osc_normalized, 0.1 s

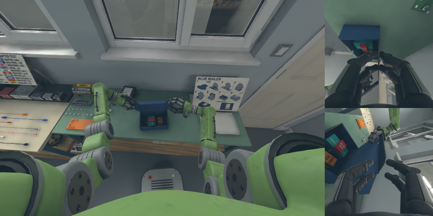R 548 -90 225, 39 92 -10, 25 0 97, 28, tips 18 -20 147, 18 24 146, -18 22 146, -18 -20 147. L 600 181 162, 0 -68 -73, 100 0 0, 0, tips 18 7 147, 18 -7 147, -18 -7 147, -18 7 146. Base. Camera 105 -4 847, 56 -4 -83, -6 -100 0

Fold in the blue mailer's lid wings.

[0.004, -0.061, 0.009, -0.072, -0.081, 0.092, 0.57, 0.000, 0.000, 0.000, 0.000, -0.017, 0.003, 0.000, 0.000, 0.000, 0.000, 0.000, 0.000, -0.003, -0.001, 0.002, 0.000, 0.000, 0.000, 1.00, 0.000, 0.000, 0.000, 0.000, 0.000, 0.000, 0.000, 0.000, 0.000, 0.000, 0.000, 0.000, 0.000, 0.000, 0.000]
